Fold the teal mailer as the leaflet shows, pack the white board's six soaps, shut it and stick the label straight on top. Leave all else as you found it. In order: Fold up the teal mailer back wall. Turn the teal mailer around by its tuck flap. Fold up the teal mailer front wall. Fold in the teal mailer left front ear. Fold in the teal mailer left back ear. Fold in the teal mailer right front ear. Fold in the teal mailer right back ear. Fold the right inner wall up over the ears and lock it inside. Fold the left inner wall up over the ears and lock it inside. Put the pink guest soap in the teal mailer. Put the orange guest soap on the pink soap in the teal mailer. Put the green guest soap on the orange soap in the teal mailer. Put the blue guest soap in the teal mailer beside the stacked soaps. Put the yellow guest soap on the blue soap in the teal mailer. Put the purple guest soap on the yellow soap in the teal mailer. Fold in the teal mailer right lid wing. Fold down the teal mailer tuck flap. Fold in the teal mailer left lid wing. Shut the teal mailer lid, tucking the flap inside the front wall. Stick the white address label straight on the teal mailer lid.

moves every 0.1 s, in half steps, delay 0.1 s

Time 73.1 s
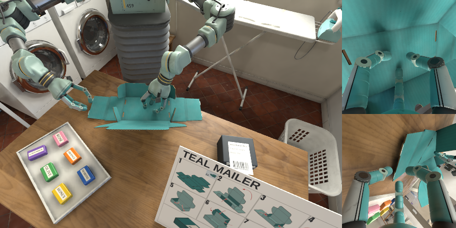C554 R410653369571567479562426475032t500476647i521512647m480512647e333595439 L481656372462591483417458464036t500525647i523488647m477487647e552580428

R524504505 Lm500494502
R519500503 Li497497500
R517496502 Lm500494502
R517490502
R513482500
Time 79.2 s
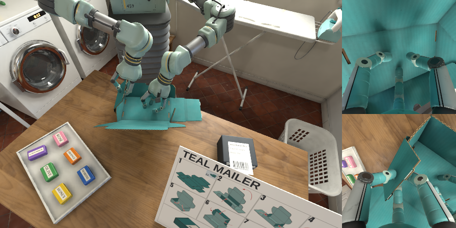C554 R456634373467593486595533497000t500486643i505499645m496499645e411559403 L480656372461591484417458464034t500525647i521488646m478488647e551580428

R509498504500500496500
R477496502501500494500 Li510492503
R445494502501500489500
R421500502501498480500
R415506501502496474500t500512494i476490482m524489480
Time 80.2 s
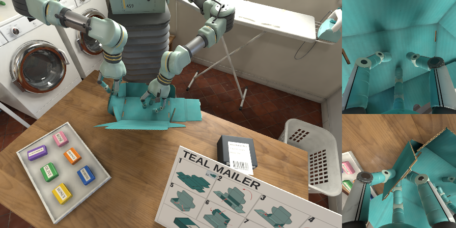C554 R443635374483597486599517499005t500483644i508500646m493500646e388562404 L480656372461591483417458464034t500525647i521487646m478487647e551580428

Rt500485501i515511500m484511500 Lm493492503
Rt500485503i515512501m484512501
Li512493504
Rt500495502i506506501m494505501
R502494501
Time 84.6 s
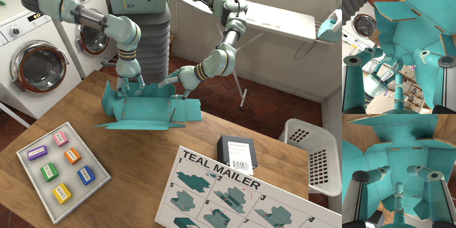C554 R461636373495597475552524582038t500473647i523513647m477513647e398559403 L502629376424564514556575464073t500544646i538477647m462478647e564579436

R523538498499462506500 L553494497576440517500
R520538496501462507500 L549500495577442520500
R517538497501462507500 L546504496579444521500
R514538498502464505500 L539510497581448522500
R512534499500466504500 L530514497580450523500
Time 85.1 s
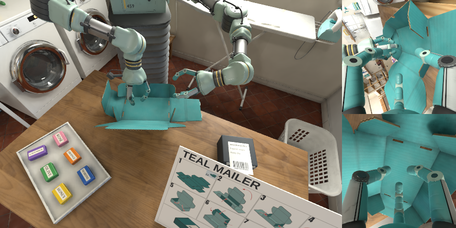C554 R466645372497597475524525594038t500473647i523513647m477513647e403564402 L513629374411544510545581537073t500544646i538477647m462478647e566585438

R507530499501470503500 L517518497576454522500
R503526499500474504500 L505522498570460521500
R501522498500476504500 L493520501560468518500
R500524500501478503500 L485520504550474516500
R500524500501484503500 L484512506531484510500
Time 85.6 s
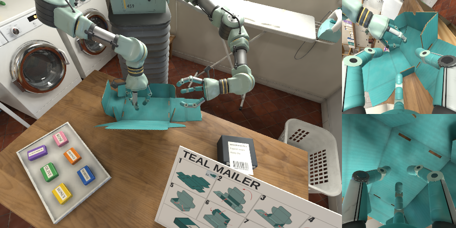C554 R467652371499597475503525597038t500473647i523513647m477513647e404568401 L514633373404528501517554583073t500544646i538477647m462478647e566594439

R499526502 L489504504515492505500
R499528502500498500500
R497530501
R496522503
hold
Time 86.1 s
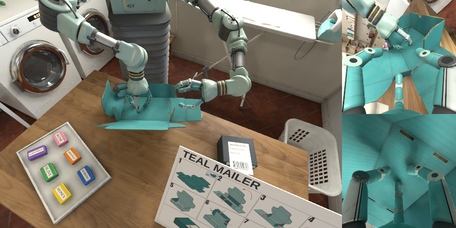C554 R468656371500597475500525597036t500473647i524511646m477512645e405571401 L513634373403525500512548587073t500544646i538477647m462478647e566595440

R496518500
Ri500504502m499503502
Rm499504502
Ri499505502
Rm498504503
Ri499506503m498505503
L496498500
hold
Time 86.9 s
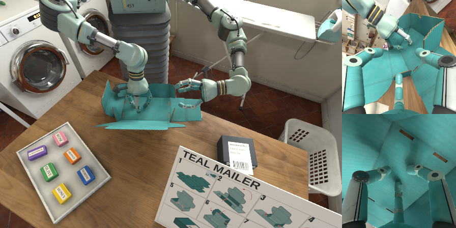C554 R468656371500597475500525597036t500473647i524512646m478512646e405571401 L513634373403526500512548587073t500544646i538477647m462478647e566595439

Ri499506502m497505503
hold
Ri499507502m497506503
hold
Lt500504501i503499501m497498501
Ri499507502 Lt500520501i518490501m482490501
Rm496506503 Lt500543495i538478495m462478495
Ri499507502 Lt500554483i545474486m455474486
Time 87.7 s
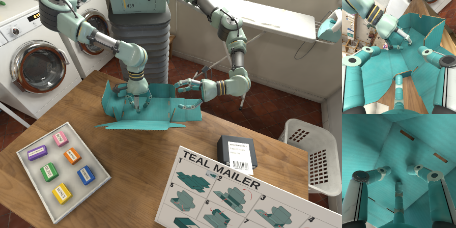C554 R468656371500597475500525597037t500473647i523513646m478513646e405571401 L513634373403526500512548587113t500565647i555468648m445468648e566595439

Lt500543481i540477480m460477480
Ri499508502
Rm495506503 Lt500511492
hold
Lt500504495
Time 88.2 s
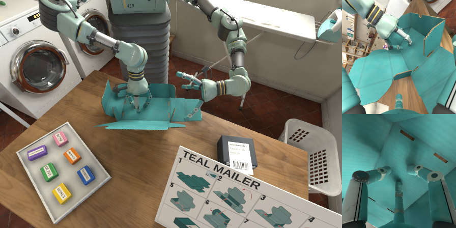C554 R468656371500597475500525597037t500473647i523513647m478513646e405571401 L513634373403526500512548587142t500608629i593446630m407446630e566595439

Lt500501498
L493502501
L474520498500502500500
Rm494506503 L453540497500504500500
L441550498
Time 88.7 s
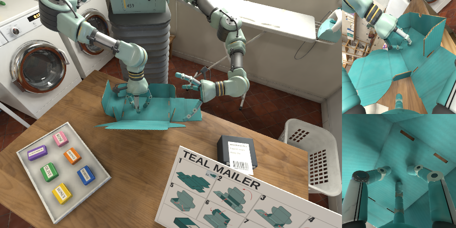C554 R468656371500597475500525597037t500473647i523513647m477513646e405571401 L509637372403525501513548587142t500609627i593446630m407446630e563597438

L440548500
Ri500508502 L446536500
L453524501
L462510501
L470502501
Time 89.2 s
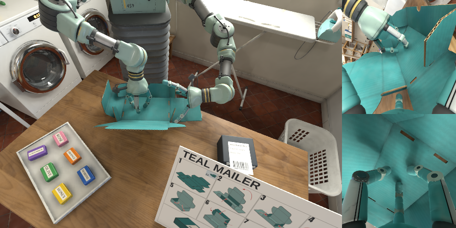C554 R468656371500597475500525597037t500473647i523513647m477514647e405571401 L498645372403525501514548586142t500609627i593446630m407446630e558602436

Rm494506503 L479492501
L486484502
L490474502m498498498e506480496
Rm493506503 L492468503t500499501i499501501m502499501
L495468502t500493505i491505507m510504508
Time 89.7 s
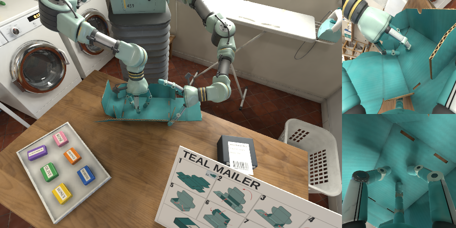C554 R468656371500597475500525597037t500473647i523513647m477514646e405571401 L496642372403526501514548587142t500610627i593446630m404446629e560600437

L499472502t500487508i482510512m520510514
Ri501508502 L502474501t500490507i486508510m516508512
L502476501t500488507i486508507m517508509
L502482501t500487509i486508506m517508508
Lt500487508i486508505m516508507
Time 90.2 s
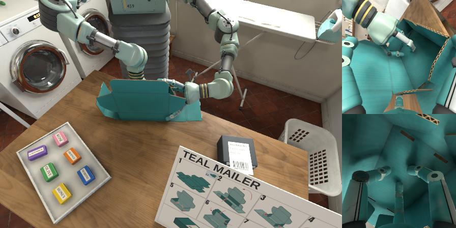C554 R468656371500597475500525597038t500473647i523514647m477514646e405571401 L496638372403526501514548587142t500599634i575457642m418453639e562597437

Rm492505503 L499496502t500485509i487507506m516509508
L497500501t500489507i496503503m511506506
Lt500493505i502499501m507504505
Lt500497502i507496498m503502502
Lt500499500i507496497m501502501
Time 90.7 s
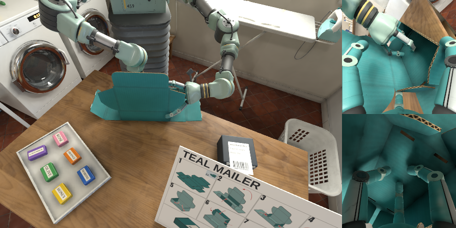C554 R468656371500597475500525597037t500473647i523513647m477514646e405571401 L497638372403526501514548587142t500589642i566462648m425457643e562597437

Lt501500500i507496497m500501501
Li506497497
Lt500500501i505497498m500501500
Rm491505503 Lt500499501m501501501
hold
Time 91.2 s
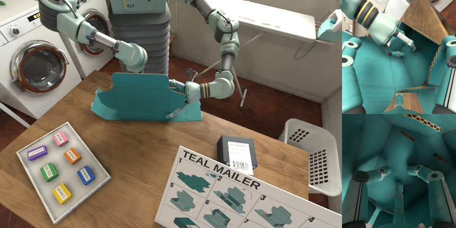C554 R468656371500597475500525597037t500473647i523513647m477514646e404571401 L497638372403526501514548587142t500593640i575457644m422456642e562597437

Li502499500m501501501
Ri502508502 Lt500498501i501499499m502501501
R496514503t500494500i508512502m485509502 Lt500499501m501501501
R496496503t500485500i518517501m476514501 Lt500499500i499501500m501500500
R498476508505504498500t500485500i522519500m472516500 Lt500501499i500500499m499500499
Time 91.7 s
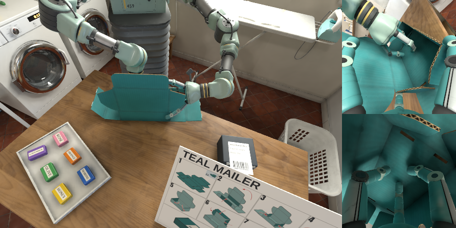C554 R467656370500597475500525597047t500467647i524517646m472516646e404571401 L497638372403526501514548587142t500594640i576456643m421455642e562597437

R500452522520514492500i523517500m474515500 Lt500502498i502499498m497499498
R499430533535526484500i512506499m491506499 Lt500503497i504498497m496498497
R491412538549536477500i498494500m507496500 Lt500505496i507496495m494497495
R474406534556544472500i493490500m512493500 Lt500511490i513492491m487493490
R456404525560550469500m511493500 Lt500511491i512493492m487493490
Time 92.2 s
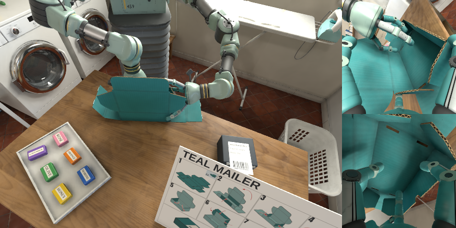C554 R467642377510600500521498598079t500457647i541526647m457525647e396567402 L497638372403525501514548587142t500602633i583452638m414450636e562597437

R435408515561554467500 Lt500508493m489494491
R411412503558558468500i498498500 Lm497499497
R391420491554560466500 Lm501500501
R374432481550562466500 Lt500495504i493504506m508504507
R361450470544564466500 Lt500488508i484509510m515508511
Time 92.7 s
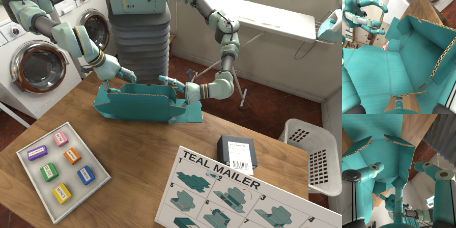C554 R448623378542586529552451570070t500457647i538522647m463521647e370570408 L497638372403526501514548587142t500609627i590448634m407446630e562597437

R356472463536566467500e376536562 Lt500484510i477513512m521513514
R359500460531568464500e383548570 Lt500489506i484510508m514509509
R372538462521572461500 Lt500489507i489507505m510507505
R400574471510570461500 Lt500490508i495503503m506505503
R446596487501558465500 Lt501493506i500500501m502503501
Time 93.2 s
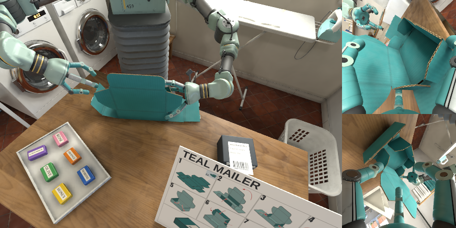C554 R422623370574565517559425530070t500457647i537522647m463521647e348578421 L496638372403526501514548587142t500594637i568461646m423455641e562597437

R488598503494544471500 Lt501494504i503498500m500503501
R518588513493530479500 Lt501496502i504498499
R524568514492520485500 Lt501498501i504498499m500502501
R522538511 Lt500500501i503498499
Li503498499m502501502
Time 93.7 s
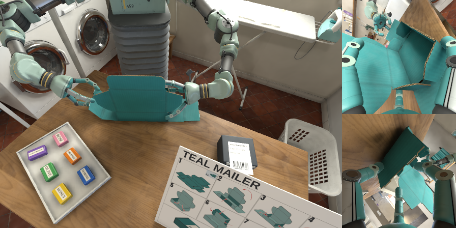C554 R421643370586550492550415517070t500457647i537522647m463521647e337595435 L496638372403526501514548587142t500591641i572459646m420455641e562597437

Li503498499
L500496504t500499500
hold
Li501499499
hold
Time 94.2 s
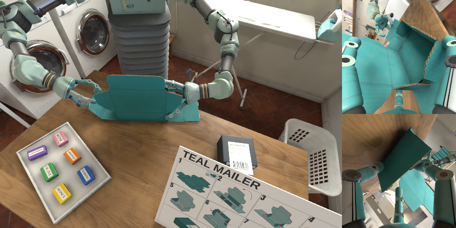C554 R421643370587549491550415517070t500457647i537522647m463521647e337595435 L496638372403526501514548587142t500592641i575457644m420454641e562597437

R503496504 L502496505
L504496506m502501501
hold
hold
hold
R494484504
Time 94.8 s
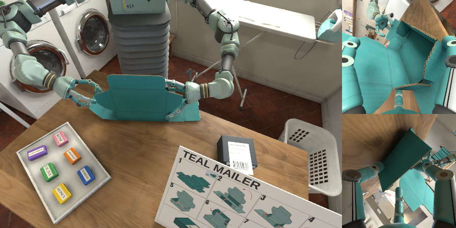C554 R421643370587549491550415517070t500457647i537522647m463521647e337595435 L497638372403526501514548587142t500592640i575456644m420454641e563597437

R483472503499502502500
R465470503499504511500
R449478504499506524500 Lt500499500
R436498504499508533500 L496496503t500499500m501500500
R431514504499508535500 L495496502t500501500i501500500m499500500
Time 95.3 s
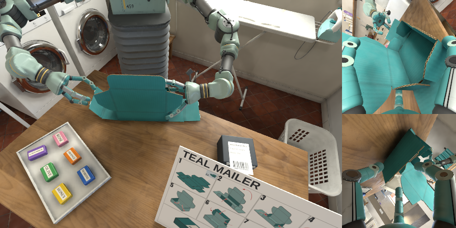C554 R413639370580559488560421515070t500457647i537522647m463521647e333589438 L497638372403526501514548587142t500592640i575456644m420453641e563597437

R451526505501508530500 L491496500t500502499i502499499m498499499
R476526504500506522500 L489496499t500503498i503498498m497499498
R494516504500502513500 L491496500t500504497i504497496m497499497
Lt500511490i513492489m491495491
Lt500516486i518490487m485492487
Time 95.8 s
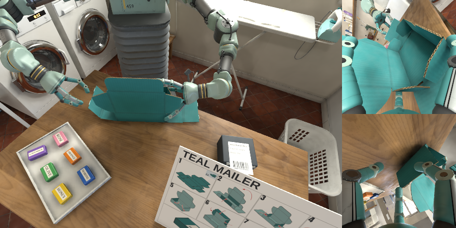C554 R406645370570570486572432513070t500457647i537522647m463521647e331586439 L495638372403526501514548587142t500600635i581453640m414450636e561597436

Lt500514486i515492489m485492487
Lt500509491m490494491
Lt500504496m498499498
Lt500502499m502501502
Lt500501499
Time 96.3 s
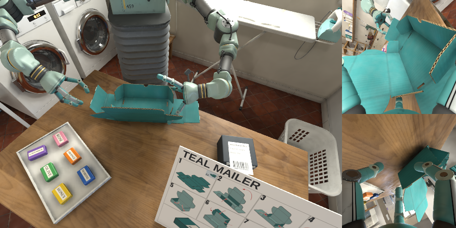C554 R406645370570570486572432513070t500457647i537522647m463521647e331586439 L495638372403526501514548587142t500608628i596445629m403444627e562597437

R504498502 Lt500501499
R521510503
R550532507499502502500 L497496501500498500500
R564534507 L496496500500496500500
R556518505 L495496502
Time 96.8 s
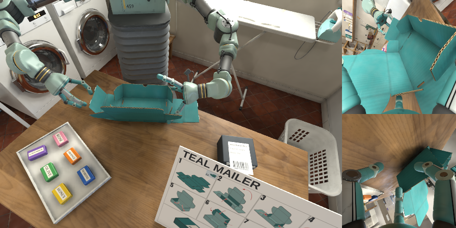C554 R412649371569571485572432513070t500457647i537522647m463521647e334588436 L494638371403526500513548587142t500609627i596445629m404445628e562597437

R541494502499500493500
R541478502500498482500 L496498505
R547470503501494471500
R553464501501494467500
R560466500501494467500
